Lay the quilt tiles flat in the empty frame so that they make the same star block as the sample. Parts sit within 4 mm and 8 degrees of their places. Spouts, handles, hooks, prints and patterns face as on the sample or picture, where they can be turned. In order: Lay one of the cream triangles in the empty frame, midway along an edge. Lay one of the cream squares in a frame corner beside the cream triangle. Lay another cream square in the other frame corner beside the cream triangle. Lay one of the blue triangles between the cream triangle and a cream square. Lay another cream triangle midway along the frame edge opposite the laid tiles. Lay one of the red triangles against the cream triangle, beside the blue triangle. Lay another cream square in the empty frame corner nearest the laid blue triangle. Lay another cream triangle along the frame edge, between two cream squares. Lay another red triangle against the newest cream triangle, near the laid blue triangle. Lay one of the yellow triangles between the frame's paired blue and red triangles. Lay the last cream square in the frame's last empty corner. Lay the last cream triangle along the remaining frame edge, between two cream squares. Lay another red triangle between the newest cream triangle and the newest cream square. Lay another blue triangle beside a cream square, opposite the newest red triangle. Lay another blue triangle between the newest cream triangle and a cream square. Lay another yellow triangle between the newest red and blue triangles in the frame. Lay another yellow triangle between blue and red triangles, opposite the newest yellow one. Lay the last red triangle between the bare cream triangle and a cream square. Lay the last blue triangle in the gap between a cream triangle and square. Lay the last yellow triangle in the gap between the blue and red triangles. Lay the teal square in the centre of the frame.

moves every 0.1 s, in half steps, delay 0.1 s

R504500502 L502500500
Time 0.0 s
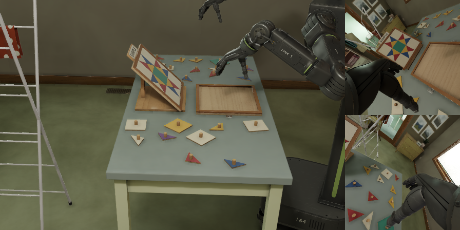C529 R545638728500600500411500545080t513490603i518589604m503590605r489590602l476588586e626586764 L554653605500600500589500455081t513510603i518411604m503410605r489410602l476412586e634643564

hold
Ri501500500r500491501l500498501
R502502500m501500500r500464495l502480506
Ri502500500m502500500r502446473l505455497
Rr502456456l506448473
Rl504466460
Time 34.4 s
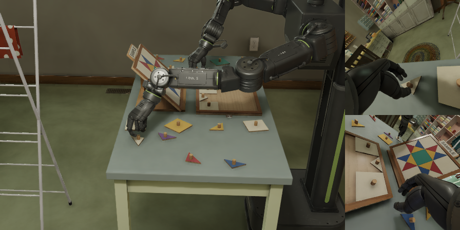C529 R526686685500600500419500441024t512521605i520558606m505558605r492533555l482533550e578617761 L470690566500600500576500566025t512480605i520442606m505442605r492466555l482467549e564641575

R445508587500510502500
R459516568500510500500
R472522544
R484522526
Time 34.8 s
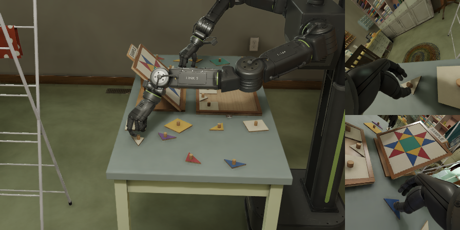C529 R518687696500600500417500445024t512521605i520558606m505558605r492533555l482533550e581617765 L470690566500600500576500566025t512480605i520442606m505442605r492466555l482467549e564641575

R494520512
R498516506
R502510502
hold
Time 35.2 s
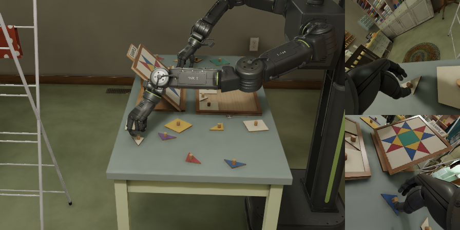C529 R517690698500600500416500446024t512521605i520558606m505558605r492533555l482533550e581619765 L470690566500600500576500566025t512480605i520442606m505442605r492466555l482467549e564641575

hold
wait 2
R502510498t500505500i500496500m500497500
R502520498t500507500i500494500m500495500
R502526498i500494499
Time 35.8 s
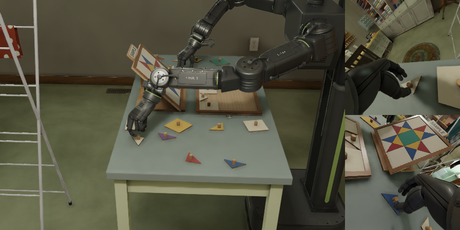C529 R517691698500600500416500446021t513523605i520556606m505557605r492533555l482533550e581619765 L470690566500600500576500566025t512480605i520442606m505442605r492466555l482467549e564641575

R502526500t500506499i500493499m500495500
R502520500t500506500i500494500m500495500
R502514500t500505500m500495500
Rt500504500i500495500m500495500
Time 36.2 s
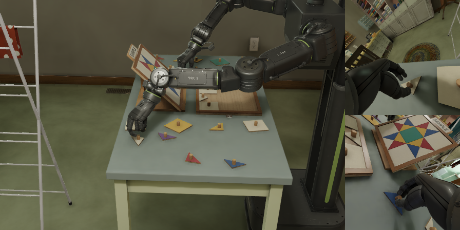C529 R517694698500600500416500446008t513529605i520549605m505551605r492533555l482533550e580621764 L470690566500600500576500566025t512480605i520442606m505442605r492466555l482467549e564641575

Ri500499499m500499499
Rt500503498r500500499l501500499
hold
Rr500501498l500501498
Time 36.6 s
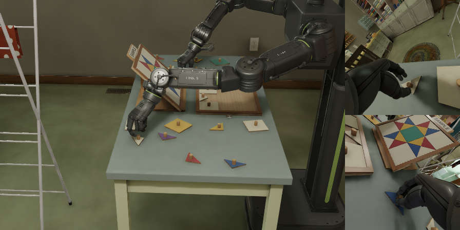C529 R517695698500600500416500446006t513530605i520548605m506550605r492533555l482533549e580622764 L470690566500600500576500566025t512480605i520442606m505442605r492466555l482467549e564641575

hold
hold
R502498500
R502492500
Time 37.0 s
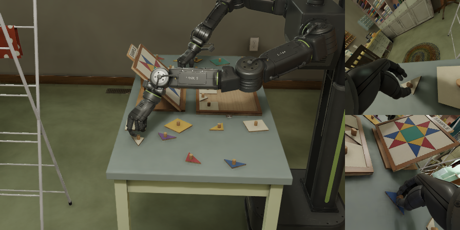C529 R517695698500600500416500446006t513530604i520548605m506550605r492534553l482534548e580622764 L470690566500600500576500566025t512480605i520442606m505442605r492466555l482467549e564641575

R502476500
R504462498500498500500
R512450484500488500500e502468500
R520448466500476500500e498462494
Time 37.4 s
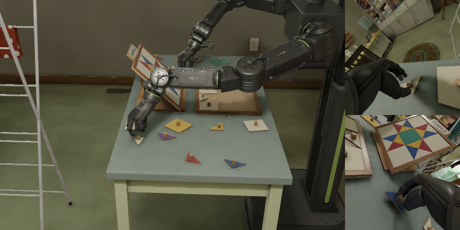C529 R517690698500600500417500444006t513530604i520548605m506550605r492534553l482534548e581619765 L470690566500600500576500566025t512480605i520442606m505442605r492466555l482467549e564641575

R531460440500458500500e486468480
R543478416500442500500e474482466
R555492393500428500500e466494456
R563498379500416500500
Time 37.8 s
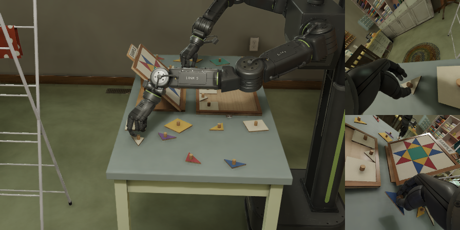C529 R523685686500600501435501424006t513530604i520548605m506550605r492534553l482534548e578615761 L470690566500600500576500566025t512480605i520442606m505442605r492466555l482467549e564641575

R567500369498410500500
R569500367498406500500
R567502373498410500500
R561502383498416500500
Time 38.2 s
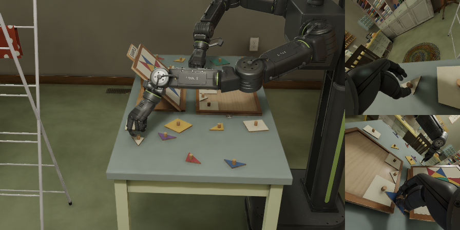C529 R532685666500600501479501402006t513530604i520548605m506550605r492534553l482534548e570620750 L470690566500600500576500566025t512480605i520442606m505442605r492466555l482467549e564641575

R551508403498428500500e463538424
R541514426498444500500
R527522452498462500500
R518528472498476500500
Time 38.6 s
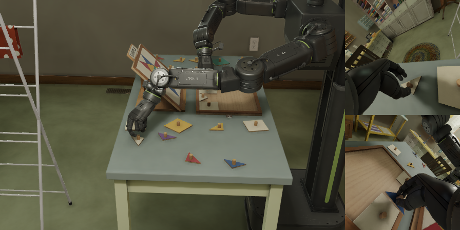C529 R539687652500600501513501401006t513530604i520548605m506550605r492534553l482534548e565625740 L470690566500600500576500566025t512480605i520442606m505442605r492466555l482467549e564642575

R510526488
R504518496
hold
hold
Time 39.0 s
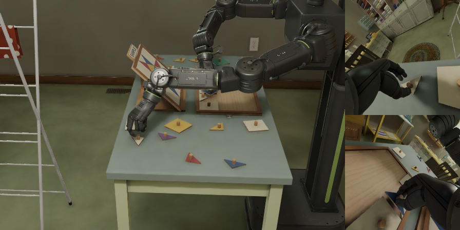C529 R540690650500600500518500402006t513530604i520548605m506550605r492534553l482534548e564628738 L470690566500600500576500566025t512480605i520442606m505442605r492466555l482467549e564642575

hold
R502502502
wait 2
R502506502500502500500 L504510504t500494500i500506500m500505500l500501501
R502510504500504500500 L504518504
R502514504 L504524504i499506500m500505500
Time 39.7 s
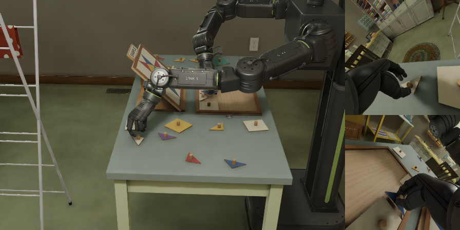C529 R540690650500600500517500402006t513530604i520548605m506550605r492534553l482534548e564628738 L470691566500600500576500566020t512477605i520445606m505444605r492466555l482467550e564642575

R502516504 L502524504t500495500i499506500m500505500
R500514504 L502518504t500495500i500506500m500505500
R496510504 L502512502t500495500i500506500m500505500
R494506506 Lt500495500i500507500m500506500
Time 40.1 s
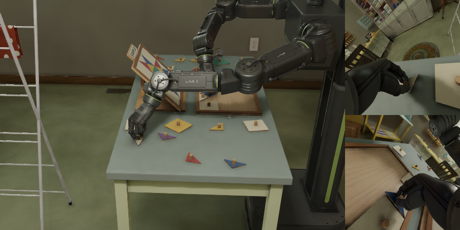C529 R540692651500600500516500401006t513530604i520548605m506550605r492534553l482534548e564630738 L470694567500600500576500566008t512471605i520452606m505450606r492466555l482468550e564643576

R494504506 Lt500497499i500502499m500501499
R496504504 Lm500501499r500500499l501499499
R498504502 L504502502r500500498l501499498
hold
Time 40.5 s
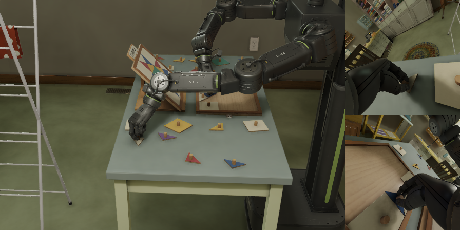C529 R538693651500600500516500401006t513530604i520548605m506550605r492534553l482534548e565630738 L470695567500600500576500566006t512471605i520454606m505451606r492466555l482467550e564644576

hold
hold
R502504502t500501500 L504496502
Rt500501500i500500501m500499500 L504490502
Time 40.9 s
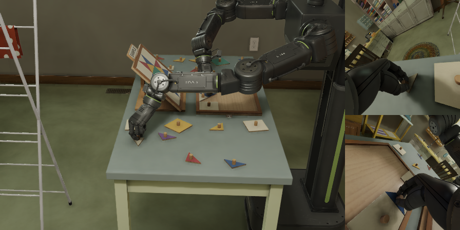C529 R538693651500600500516500401006t513530604i520548605m506550605r492534553l482534548e564630738 L470695567500600500576500566006t512470605i520454605m505450606r492466554l482467548e564644576

Rt500499500i500501500m500501500 L504476500
Rt500498500i500502500m500502500 L504460502500502500500
R502500502t500497500i500503499m500503500 L516448510500512500500
R502494500t500497500i500504500m500504500 L530444522500526500500e529480442
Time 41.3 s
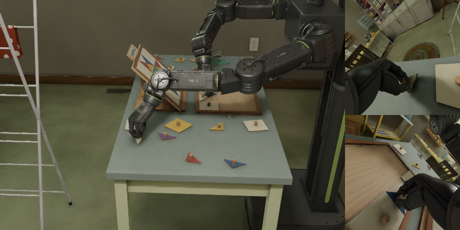C529 R538694651500600500516500401009t512529604i520549605m506552605r492534553l482534548e565631738 L470691567500600500576500565006t512470605i520454605m506450606r492466554l482467548e564642574

R504478500t500493500i500507500m500506500r500500501l500500501 L554458535500546500500
R502464502i500506500 L575476549500566500500
R496460518500506500500i500505500r500500502 L595492563500584500500
R484464536500514500500 L609498573502596500500
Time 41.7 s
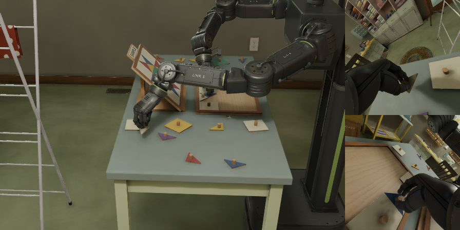C529 R538691651500600500516500401020t512523604i520555605m506557605r492534554l482534549e565629738 L476685571499600500587501549006t512470605i520454605m506450606r492466554l482467548e571641563

R471476564500524500500t500499500l501500501e517476546 L615498579502602500500
R459486586500532500500e527480560 L619498581502606500500e577486429
R447496609500540500500r500499500e535484572 L619498581500606500500e567484443
R439498623500546500500l500499501e539488574 L619500581500608500500
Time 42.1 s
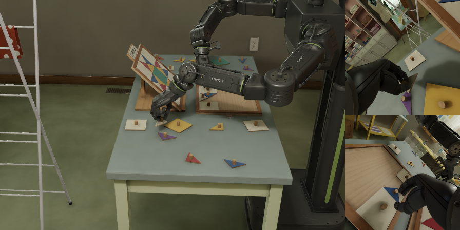C529 R533686661500600500503500400024t512521604i520558605m506558605r492534555l482534550e568625748 L495684584499600500600501491006t512470605i520454605m506450606r492466554l482467548e587641547

R435502631500550500500e545490576 L617502579502608500500
R436500635500552500500e545492570 L617500579502608500500
R434500637500552502500e545494564 L615500579502608500500
R434500637500552502500e543496556 L615500581502608500500t501497499m500503499r500500499
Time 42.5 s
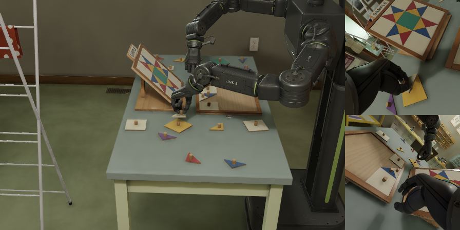C529 R525686679500600500480500402024t512521604i520558605m506558605r492533555l482533550e574624756 L510684594499600499582500443006t512470605i520454605m506450606r492466554l482467548e593639542

R434502637500552502500e539498548 L615500581502608498500
R434502637500552500500e532498540 L615500581502608498500
R434502637502552500500e528496530 L617500579502608498500
R434502635502552500500e522498524 L617500579502608500500
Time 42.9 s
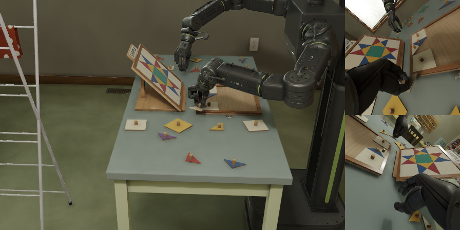C529 R512686703500600499450499413024t512521604i520558605m506558605r492533555l482533550e582623766 L530684608499600499531500405006t513470604i520454605m506451606r492466553l482467548e595639541

R434500635502552500500e516498516 L617500579502608500500
R434500635500552500500e510500510 L615500579500608500500
R434500637500552500500 L615500581500608498500e440498539
R434502635500552502500 L615500581500608498500e428478545
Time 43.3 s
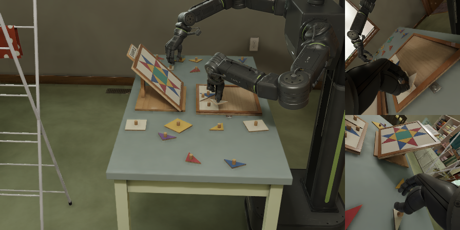C529 R502686724500600499428500431024t512521604i520558605m506558605r492533555l482533550e584624768 L548684620499600500474499404006t513470604i520454605m506451606r492466553l482467548e589642545

R434502635502552502500 L617500579500608498500e419460553
R433500633502552502500 L615500577500606498500e411448565
R437500625502550502500 L611500571500602498500e407444581
R443500613502546502500 L601502563500594498500e411438587
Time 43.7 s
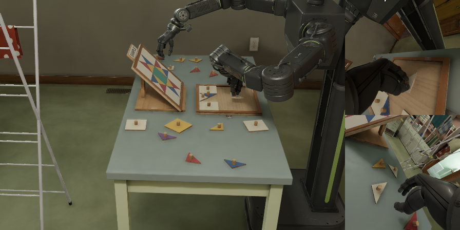C529 R491686746500600499411500454024t512521604i520558605m506558605r492533555l482533550e582625766 L566684633499600500425499434006t513470604i520454605m506451606r492466553l482467548e576635555

R453508593502538500500 L583508551500580498500e423446587
R465516570502530500500 L564516537500564498500e439456579
R476520544502522500500 L544526526500544500500e459476558
R486522524 L528530514500526500500e474486538
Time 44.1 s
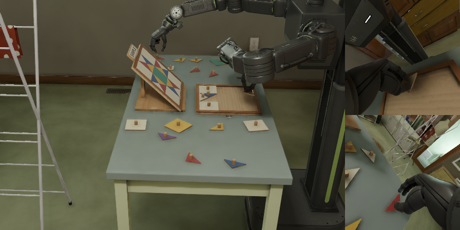C529 R484687761500600499404500473024t512521604i520558605m506558605r492533555l482533550e577628761 L579685641500600500404500471006t513470604i520454605m506451606r492466553l482467548e566628567

R494518508 L514526506500514500500t499497499m500502499e484488524
R498514502 L506518502e490488516
R500508498500502502500 L502510500e494488510
R502504498
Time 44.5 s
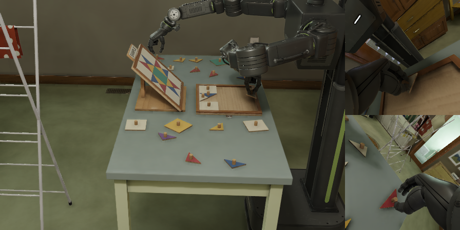C529 R482690763500600500403500477024t512521604i520558605m506558605r492533555l482533550e576630759 L581689642500600500402500479006t513471604i520454605m506451605r492466553l482467548e564626570

hold
hold
hold
hold
hold
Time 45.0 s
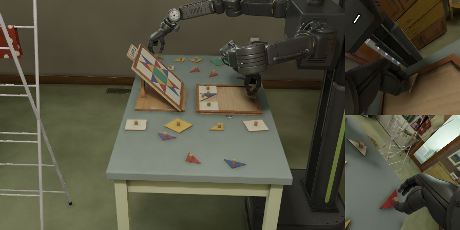C529 R482690763500600500402500478024t512521604i520558605m506558605r492533555l482533550e576630759 L581689642500600500402500479006t513470604i520454605m506451605r492466553l482467548e564626571

R504500496 L502502498
L502504496
R504498496
hold
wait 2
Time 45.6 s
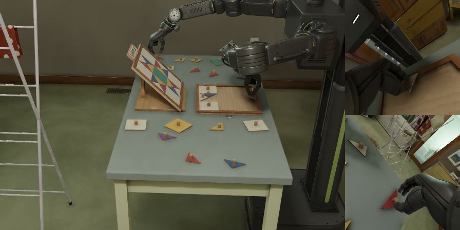C529 R482690763500600500402500478024t512521604i520558605m506558605r492533555l482533550e576630759 L581690642500600500402500479006t513470604i520454605m506451605r492466553l482467548e564626570

R504510498t500502500i500498500m500498500 L500504498
R504518498t500505500i500496500m500495500 L498508496
R504526498i500496500 L498508496
R504526498t500504500i500496500m500495500 L498510496
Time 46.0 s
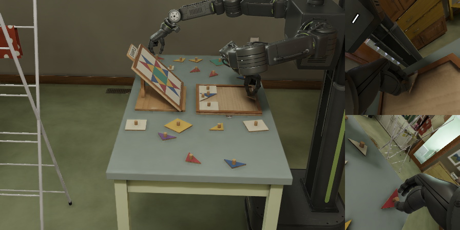C529 R482692763500600500402500478019t512524604i520555605m506555605r492533555l482533550e576631759 L581690642500600500402500479006t513470604i520454605m506451605r492466553l482467548e564626570

R504520498t500504500i500496500m500495500 L500512498
R502512498t500504500i500496500m500495500 L502514498
Rt500504500i500496500m500495500 L504514500
Rt500504500i500495500m500495500 L506510500
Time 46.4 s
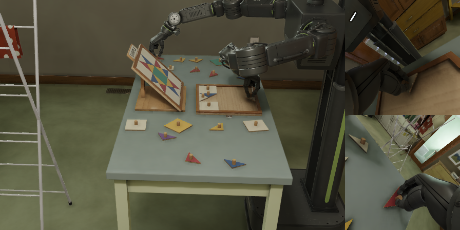C529 R482695763500600500402500478008t512529604i520550605m506549605r492533555l482533550e576633758 L580692642500600500402500479006t513470604i520454605m506451605r492466553l482467548e564627570

R504502498t500499500i500495500m499500500 L508508500
Ri500495500m500501500
Rt500504499i499500500m500498499l500500499 L506504498
Rt501505499r500501499l500500498 L504504498
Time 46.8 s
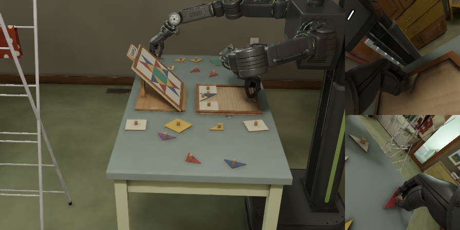C529 R482695763500600500402500478007t512527605i521546606m505549605r492533555l482533550e576633758 L581693642500600500402500479006t513471604i520454605m506451605r492466553l482467548e564628570

Rr500501498
Ri500500499
Ri500499499
hold
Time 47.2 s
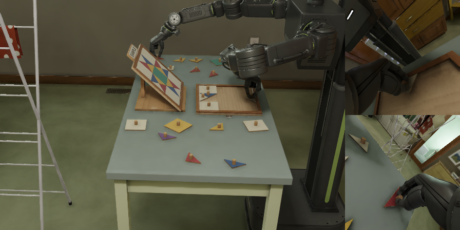C529 R482695763500600500402500478006t513529605i520549605m506548606r492534553l482533548e576633758 L581693642500600500402500479006t512471604i520454605m506451605r492466553l482467548e564628570

hold
L504500498
L504500496500498500500
hold
hold
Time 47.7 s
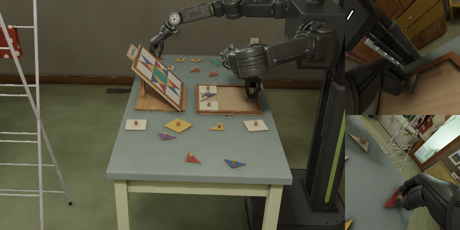C529 R482695763500600500402500478006t513529605i520548605m506548606r492534553l482533548e576633758 L581693641500600500402500479006t512471604i520454605m506451605r492466553l482467548e564628570

hold
L502504498
hold
hold
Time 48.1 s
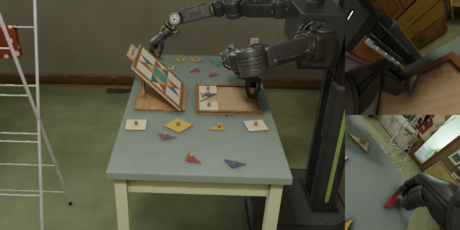C529 R482695763500600500402500478006t513529605i520549605m506548606r492534553l482533548e576633758 L581693641500600500402500478006t512471604i520454605m506451605r492466553l482467548e564628570

Lt501497499
hold
hold
R502496498 Lt501498500m500501500
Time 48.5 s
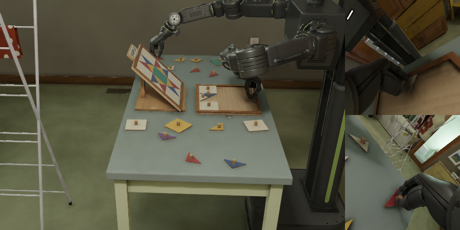C529 R482695763500600500402500478006t513529605i520549605m506548606r492534553l482533548e576633758 L581693641500600500402500478006t512471604i520454605m506451605r492466553l482467548e564628570

R502490498 L502504498t499500500m500499500
R502476498t499503499 Lt500501500i500499500
R504460496 Lt500502500i500498500m500498500
R512448482 L502500498t500502500i500497500m500497500
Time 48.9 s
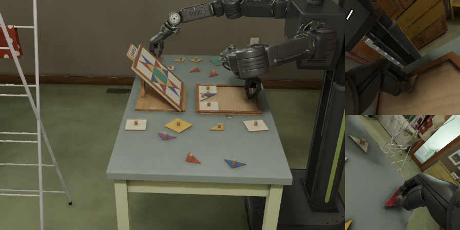C529 R482693763500600500402500478006t513529605i520549605m506548606r492534553l482533548e576632759 L581693641500600500402500479008t512473605i520454605m506450605r492466553l482467548e564628570

R524444466 L502494500t500503500i500496500m500497500
R539458442e532440542 L502480500t500507500i500490500m500493500r500500501l500500501e500496502
R553476419500502500500 L500466496500498500500t500505500r500500502e504478490
R567492397 L486462486500488500500
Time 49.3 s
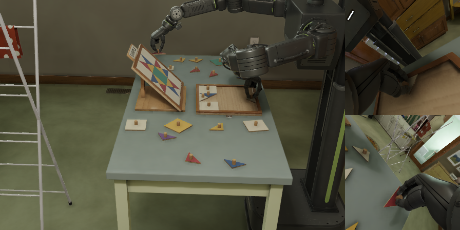C529 R485685757499600500402499478006t512529604i520548605m506548606r492534553l482533548e581623765 L581691641500600500402500479019t512477605i520447605m506445605r492466553l482467549e564627569

R575500381500504498500e528446524 L466464472500472500500
R579502371e522466518 L437478455500452500500r500500501l500501501
R579502367498504500500e516478512 L413488439500434500500
R576500365 L389496427500418500500
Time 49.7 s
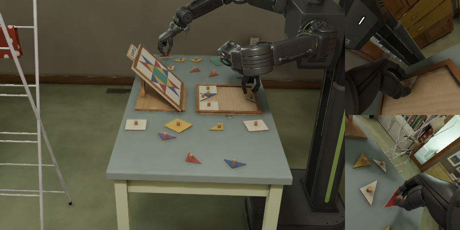C529 R496685739500600501402500480006t512529604i520548605m506548606r492534553l482533548e585615769 L575686637500600500407500463024t512479605i520443605m506442605r492466555l482467550e570624560

R574500365498504500500 L373500419500406500500
R572500365 L361502416500398500500e561496439
R570500365500504500500 L355502416500394502500e549492453
R568500365500504500500 L351502418498392502500
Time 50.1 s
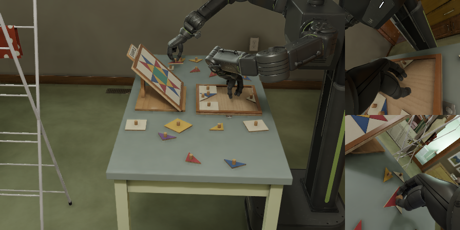C529 R506685721500600500402500482006t512529604i520548605m506548606r492534553l482533548e585614768 L558686627501600501431501427024t512479605i520443605m506442605r492466555l482468550e578624552

R568502365 L349502420498392502500
R566502365498504500500e453498447 L347502426498392500500
R564502363e447498435 L345502430500392502500
R562500363498504500500e443494421 L343502434500392502500
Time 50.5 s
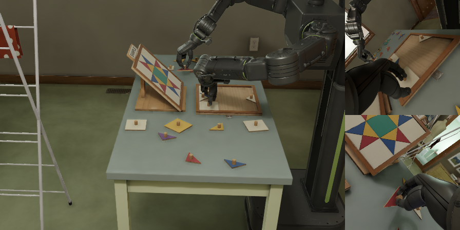C529 R518685697500600501401500484006t512529604i520548605m506548606r492534553l482533548e577614760 L531686613501600500491500400024t512479605i520443605m506442605r492466555l482468550e583624547

R562500363 L341502438500392502500
R560502363500504500500e443498401 L341502442498392502500
R558502361e445494385 L339500446498392502500
R556502361500504500500e451492379 L339500450498392502500
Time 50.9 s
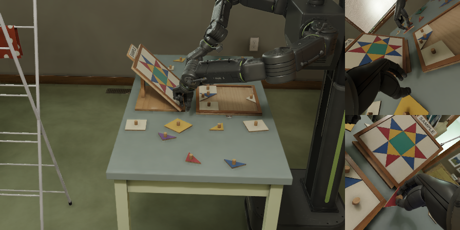C529 R526685677500600500401500486006t512529604i520548605m506548606r492534553l482533548e570614749 L509686604501600501541500409024t512479605i520443605m506442605r492466555l482468550e580623550

R556502363e459488368 L339500456498394502500e427480585
R551500371498504498500e469492370 L348500462498398504500e423484599
R547502381e479498380 L360500468498406504500e425494607
R537508404 L384504477498420504500e433510607
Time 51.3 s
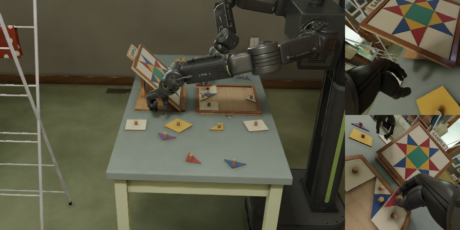C529 R534685655500600500401500488006t512529604i520548605m506548606r492534553l482533548e562613729 L484687596502600501584498446024t512479605i520443605m506442605r492466555l482468550e570621561

R529516424500502500500 L410512485498436504500e443524601
R519522450 L440518495498456504500
R514528472 L466522498498474504500
R508524488 L484518502498486502500
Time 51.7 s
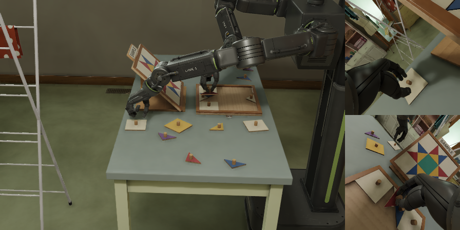C529 R539687641501600501401501489006t512529604i520548605m506548606r492534553l482533548e560615714 L467688592501600501599499483024t512479605i520443605m506442605r492466555l482468550e560624577

R504518496 L494514504498494502500
hold
hold
hold
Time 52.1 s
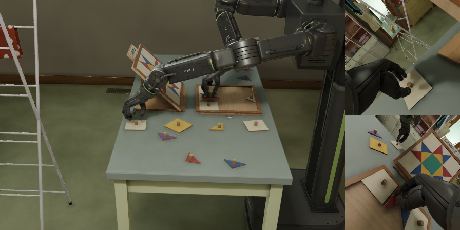C529 R539690640500600500401500489006t512529604i520548605m506548606r492534553l482533548e560617713 L465690592500600501599500488024t512479605i520443605m506442605r492466555l482468550e559626580

R502502502
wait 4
R500502504 L506498506
R500502506
hold
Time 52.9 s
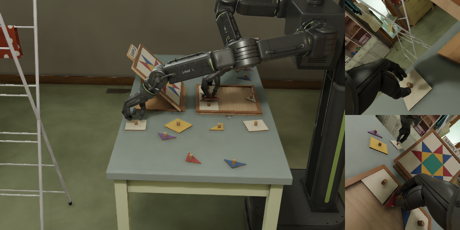C529 R539690640500600500401500489006t512529604i520548605m506548606r492534553l482533548e560617713 L465690592500600501599500488024t512479605i520443605m506442605r492466555l482468550e560625579

hold
hold
hold
R502504500500504500500 L504508502t500495500i500503501m500505500
R500508500500506500500 L506518502t500494500
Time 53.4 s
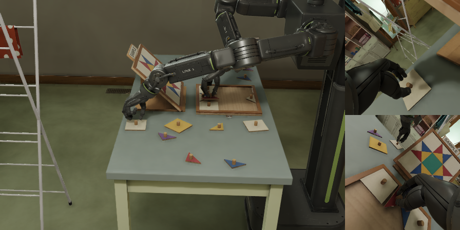C529 R539690640500600500401500490006t512529604i520548605m506548606r492534553l482533548e560617713 L466690592500600501599500488023t512479605i520443605m506443605r492466555l482468550e560625579

R500512500 L506524502i500505500m500506500
R500514500 L504524502t500495500i500507500m500506500
R498514500 L504518502t500495500i500507500m500506500
R496512498 L504512502t500495500i500506500m500506500
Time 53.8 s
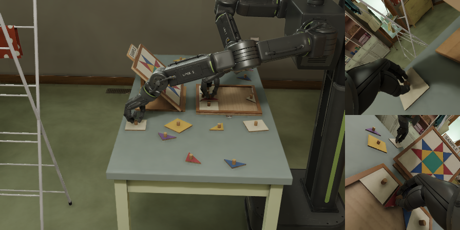C529 R539692640500600500400500492006t512529604i520548605m506548606r492534553l482533548e560618712 L466694592500600501599500487009t512472605i520450606m506450606r492466555l482468550e559628580

R496508498 Lt500495500i500507500
R496506498 Lt500498499m499502499
Lt501496499i499502499r500500499l500499499
R498504500 Li499501498m499502498
